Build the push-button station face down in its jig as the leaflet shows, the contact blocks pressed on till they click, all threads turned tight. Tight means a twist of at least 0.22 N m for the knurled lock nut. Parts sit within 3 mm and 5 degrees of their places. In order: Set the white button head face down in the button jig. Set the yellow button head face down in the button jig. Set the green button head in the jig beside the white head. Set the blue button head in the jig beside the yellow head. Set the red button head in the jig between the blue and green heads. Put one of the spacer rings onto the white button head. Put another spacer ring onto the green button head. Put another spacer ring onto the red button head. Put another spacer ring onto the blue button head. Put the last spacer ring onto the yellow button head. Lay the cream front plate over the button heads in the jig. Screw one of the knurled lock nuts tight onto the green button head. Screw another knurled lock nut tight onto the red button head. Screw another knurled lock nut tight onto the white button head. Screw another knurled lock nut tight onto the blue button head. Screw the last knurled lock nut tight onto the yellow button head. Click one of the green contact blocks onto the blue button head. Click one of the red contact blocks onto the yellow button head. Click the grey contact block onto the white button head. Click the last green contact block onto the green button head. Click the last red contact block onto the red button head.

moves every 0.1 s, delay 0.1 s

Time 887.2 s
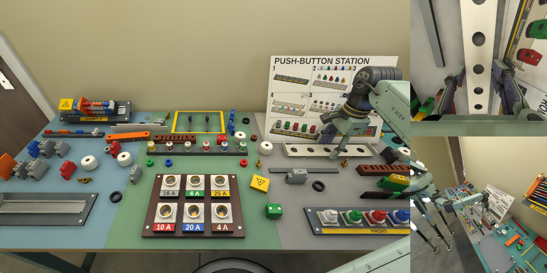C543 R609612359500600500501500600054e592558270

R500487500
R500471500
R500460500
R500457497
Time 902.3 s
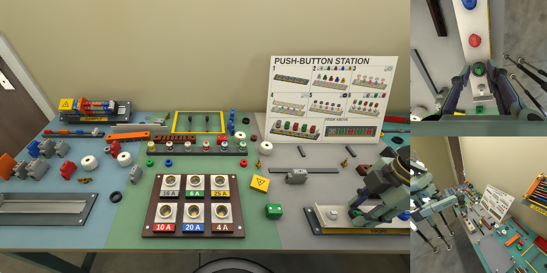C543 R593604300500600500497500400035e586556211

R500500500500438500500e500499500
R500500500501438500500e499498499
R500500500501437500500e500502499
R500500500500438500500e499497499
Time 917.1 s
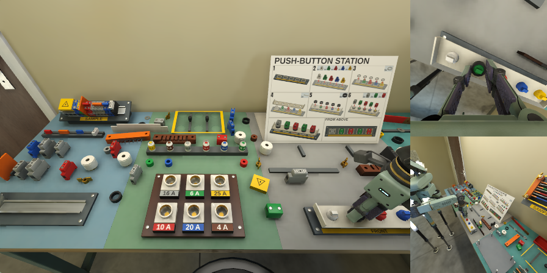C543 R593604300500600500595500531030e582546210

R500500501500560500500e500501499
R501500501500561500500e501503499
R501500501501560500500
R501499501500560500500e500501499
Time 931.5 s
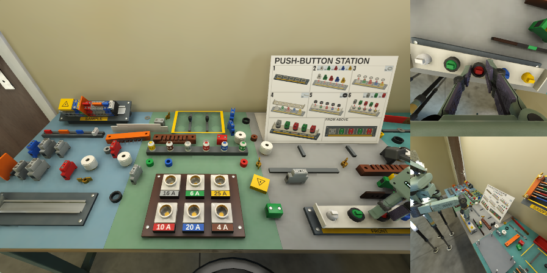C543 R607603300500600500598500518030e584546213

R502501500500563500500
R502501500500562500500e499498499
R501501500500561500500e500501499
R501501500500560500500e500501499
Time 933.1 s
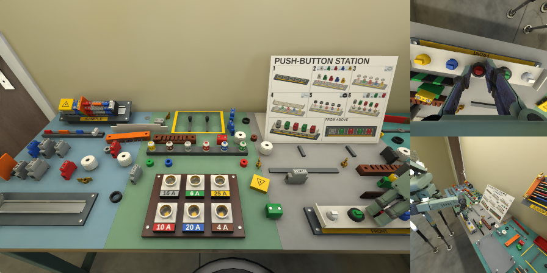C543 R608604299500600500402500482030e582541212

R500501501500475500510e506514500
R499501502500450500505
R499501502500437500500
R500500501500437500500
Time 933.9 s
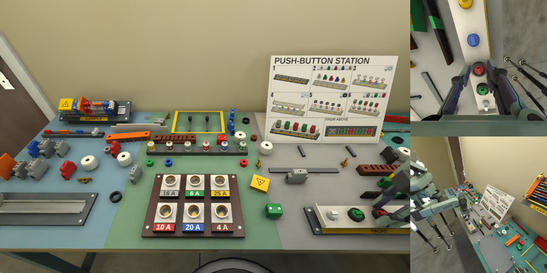C543 R607604299500600501494501400035e586553212

R500500501500438500500
R500500500500437500500e501501502
R500500500500438500500
R500500499501437499500e500501500
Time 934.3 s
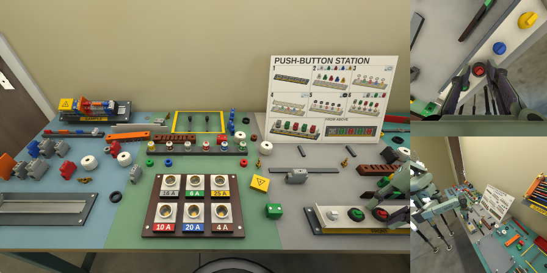C543 R607604300500600500574500432035e587558213

R500501500501438500500e499498499
R500500499500436500500
R500499500500436500500e500499500
R500500500501438500500e499497500
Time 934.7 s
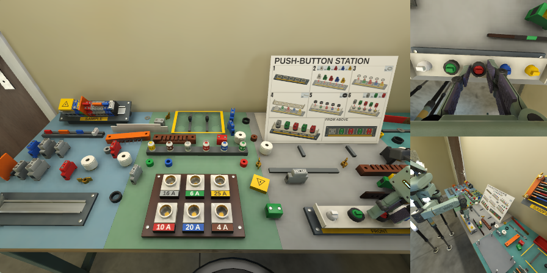C543 R607604299500600500600500503035e587558213

R500500500501437500500
R500500500500437500500e500500500
R500500500500436500500e499496500
R500500500500437500500
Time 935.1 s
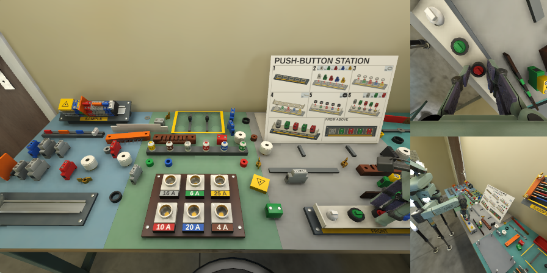C543 R607604300500600500561500579035e587558212

R500500500501437500500e501503501
R500500500501441500500e499496500
R500500499500459500500
R500500500500480500488
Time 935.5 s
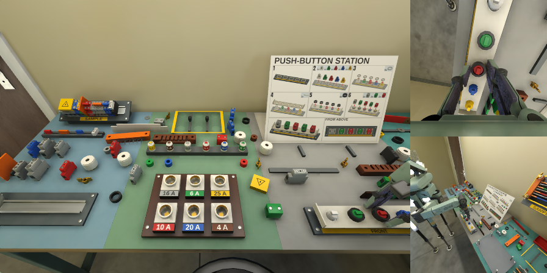C543 R607604299500600500470500596035e587557212

R500501501500496500500
R500500500500507500500
R500500500500528500500
R500500500500550500500
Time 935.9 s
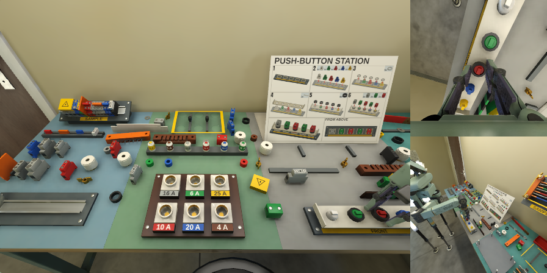C543 R607604299500600500469500595030e587557212

R500500500500560500500
R500500501499563500490
R500500501499563500500
R500500501500563500500
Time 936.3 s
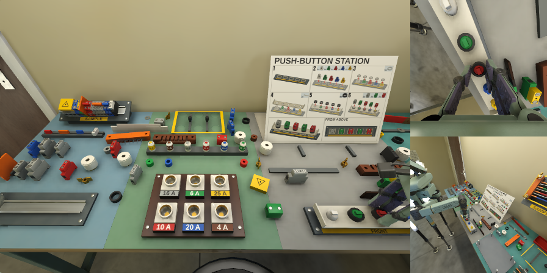C543 R607604300500600500550500586030e585551212

R500500500500563500500e496490499
R500500500500563500500e498495500
R500500500500563500500e499498500
R500500500500563500500e500500500
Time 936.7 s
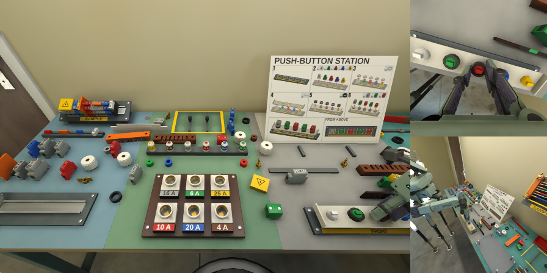C543 R607604299500600500599500516030e584546212

R500500501500563500500e499497500
R500500501500564500500e501502500
R500500501500563500500
R500500500500563500500e501503500
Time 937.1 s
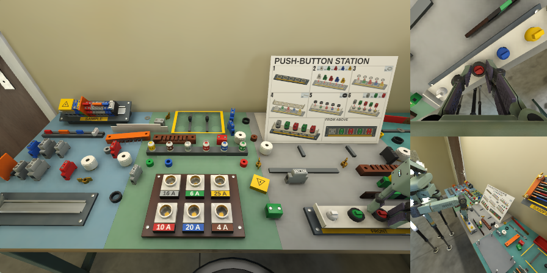C543 R607604300500600500574500433030e584546212

R500500500500563500500e500500500
R500500500500562501500e501503500
R500500500500563501500e500500500
R500500501500564500500e501503500
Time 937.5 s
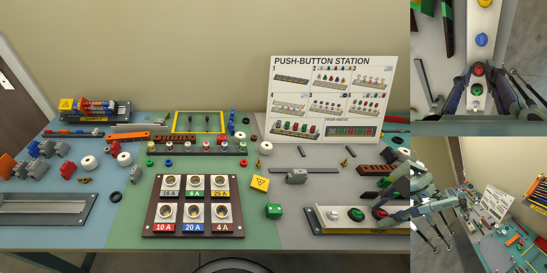C543 R607604299500600500495500400030e584546212

R500500501500563500500e500500500
R500500500500563500500
R500500500500564500500e499498500
R500500500500559500500e501502500
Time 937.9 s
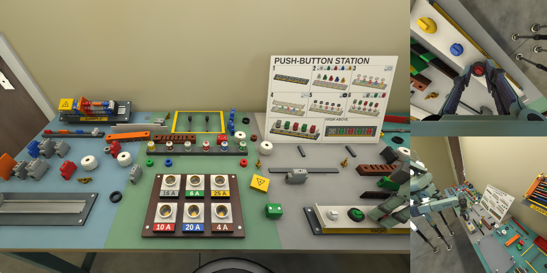C543 R607604300500600500426500432030e583545212

R500500501500539500500
R500500500500515500500
hold
hold
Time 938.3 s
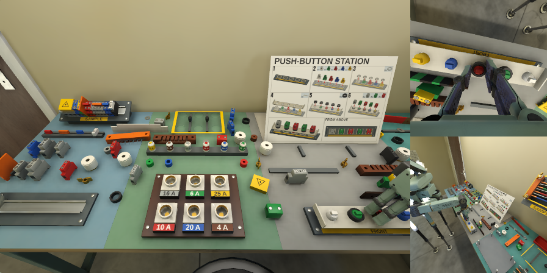C543 R607604299500600500402500482030e583545213

R500500501501476500510
R500500501501451500505
R500500500500439500500
R500500500500437500500
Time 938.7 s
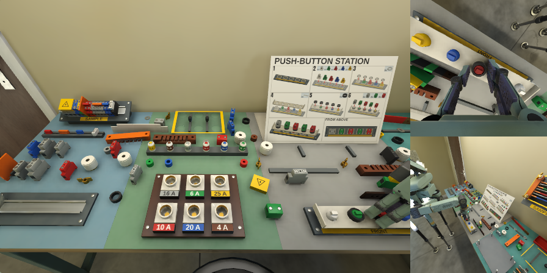C543 R607604300500600500418500443040e584548212

R500500500500437500500
R500500500500436500500e506521500
R500500500500437500500
R500500500501438500500e503512501
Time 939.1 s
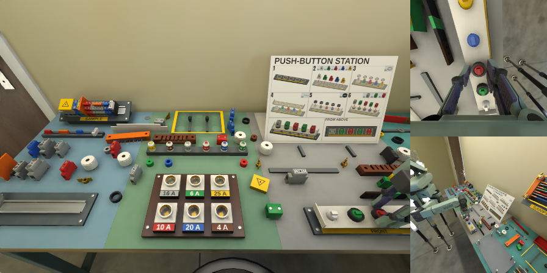C543 R607604300500600500493500400035e587555212

R500500500501438500500e499499498
R500500500500437500500
R500500500500438500500e502504502
R500501500500437500500e499497499
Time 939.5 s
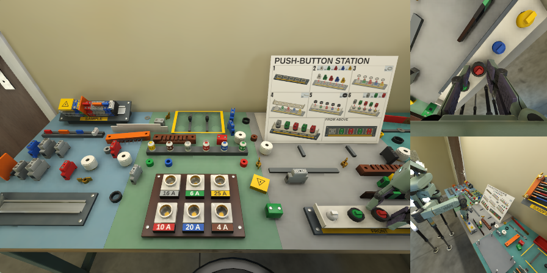C543 R607604300500600500564500423035e587557213

R500500499501438500500
R499500500501437500500e500502499
R500500500501437500500e499498499
R500500500500437499500
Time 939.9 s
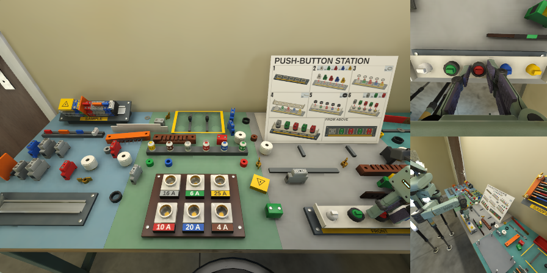C543 R607604300500600500599500512035e587558212

R500500500500438499500e500500500
R500500501500437500500e499496499
R500500500500437500500
R500500499500438500500e501504500
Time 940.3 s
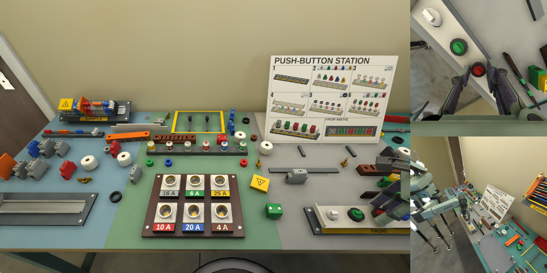C543 R607604300500600500563500578035e587557212

R500501500500438500500e500499501
R500500500500441500500
R500499500500459500500
R500500500500479500488
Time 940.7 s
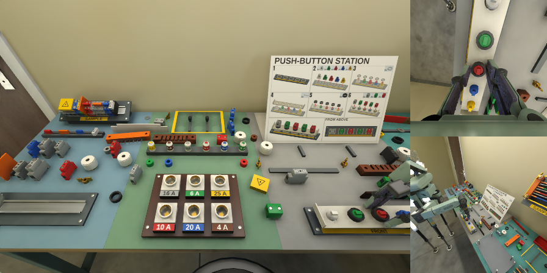C543 R607604300500600500474500596035e588558213

R500500500500496500500
R500500500500508500500
R500500500500529500500
R500500500500549500500e495484498
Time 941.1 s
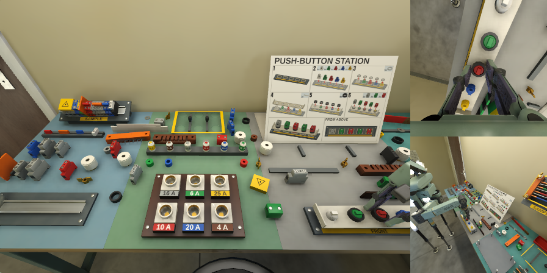C543 R607604300500600500473500596031e588559213

R500500500500560500500
R500500500500562500490
R500500500500563500500
R500500500500563500500
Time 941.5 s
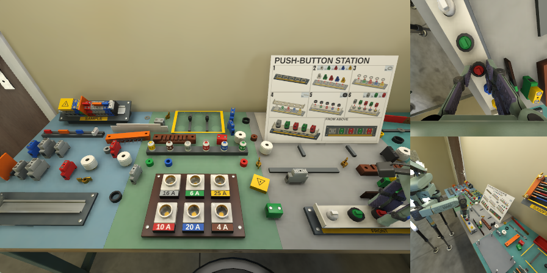C543 R607604299500600500552500585030e586552212

R500500501500563500500
R500500501500562500500e498493501
R500500501500563500500e499497500
R500500500500564500500e501502500
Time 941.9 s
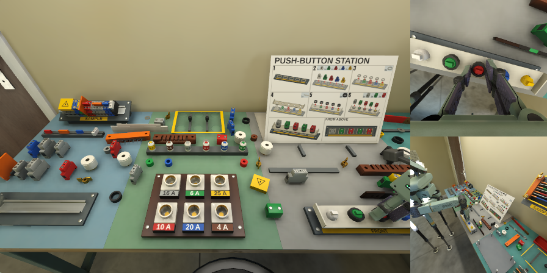C543 R607604299500600500599500514030e584546212

R500500500500563500500e500500500
R500500501500562500500e500499500
R500500501500562501500e501502500
R500500501500563501500
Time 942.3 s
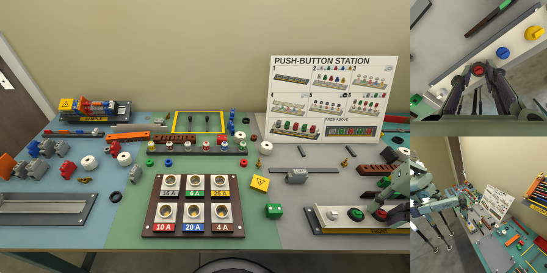C543 R607604300500600500574500432030e584546212

R500500501500563500500e501503500
R500500501500562500500
R500500501500563500500e501504499
R500500500500564500500e500501499
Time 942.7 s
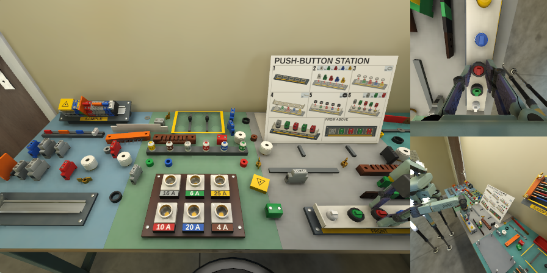C543 R607604300500600500495500400030e584546212

R500500501500563500500e501503499
R500500501500562500500e501502500
R500500501500562500500
R500500500501559500500
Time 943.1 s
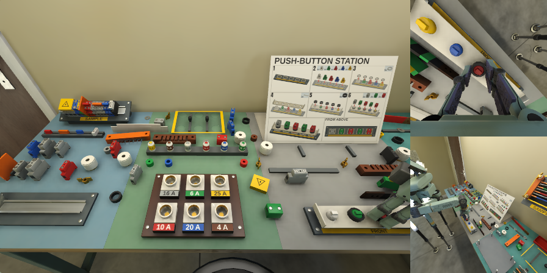C543 R607604300500600499419500441030e584546212

R500500500501538500500
hold
hold
R500500501500500500500
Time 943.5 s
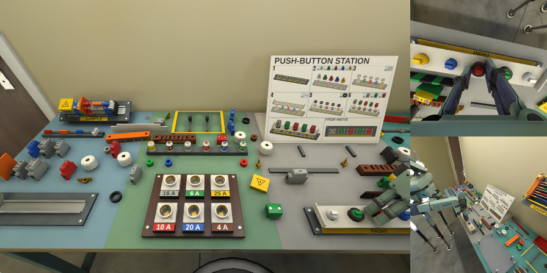C543 R607604299500600500402500482030e582542212

hold
R500500501500496500510
R500500501501477500505
R500500500501455500500
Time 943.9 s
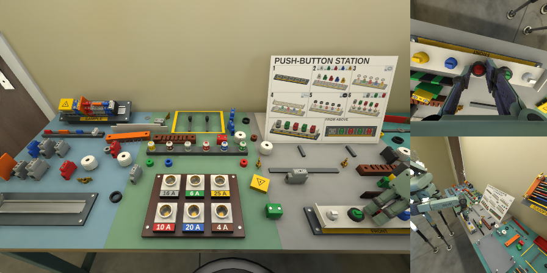C543 R607604300500600500403500478034e582542213

R500500499500442500500e508522498
R500500500500440500500
R500500500500441500500
R500500500500440500500
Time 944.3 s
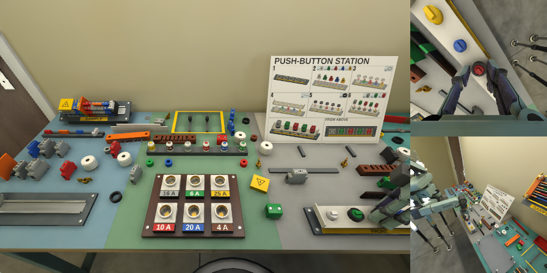C543 R607604300500600500439500421035e585550212

R500500500500439500500
R500501500500440500500
R500500500500440500500
R500500500500439500500e502506501
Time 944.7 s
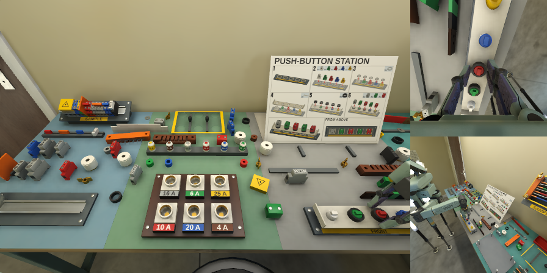C543 R607605300500600500529500404035e587556212

R500500500501440500500e500501500
R500500500501441500500
R500500500501440500500e500502500
R500500500500440500500e499495500
